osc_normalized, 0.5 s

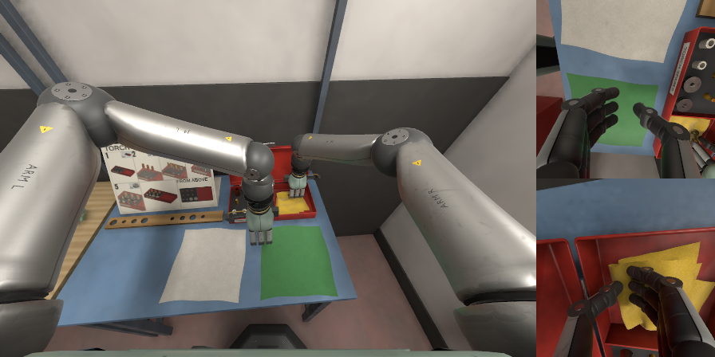R 687 -123 25, 14 1 -99, -99 -8 -14, 6, tips 0 -13 145, 23 11 146, 0 11 147, -23 11 147. L 420 24 133, 0 0 -100, 100 9 0, 20, tips 0 20 145, 23 -18 146, 0 -18 146, -23 -18 147. Base. Head 0 45. Camera 138 -1 672, 70 0 -71, 0 -100 0

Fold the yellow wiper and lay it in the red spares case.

[0.001, 0.004, 0.029, 0.000, 0.000, 0.000, 0.71, 0.000, -0.041, -0.001, 0.000, 0.058, 0.004, 0.000, 0.054, 0.000, 0.000, 0.056, -0.001, -0.011, -0.001, 0.002, 0.000, 0.000, 0.000, 0.58, 0.000, 0.017, 0.004, 0.000, -0.016, 0.001, 0.000, -0.016, 0.000, 0.000, -0.015, 0.001, 0.000, 0.000, 0.000, 0.000, 0.000]
